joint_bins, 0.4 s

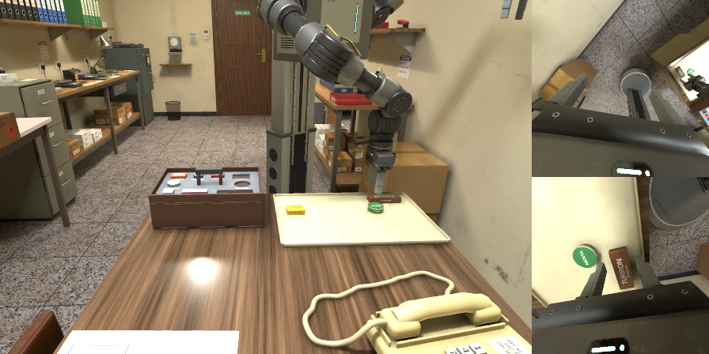R joints 68 19 -108 86 -63 -19 -80, 460 -151 58, -1 0 -100, -83 56 0, 52. L joints 142 31 -140 86 -77 44 130, 539 377 567, 0 0 -100, 0 -100 0, 110. Torso joints 912. Base. Camera 1045 -1031 489, -74 56 -37, 60 80 0

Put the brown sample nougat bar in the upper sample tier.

127 113 128 104 130 135 121 120 128 128 128 128 128 128 128 255 128 128 128 128
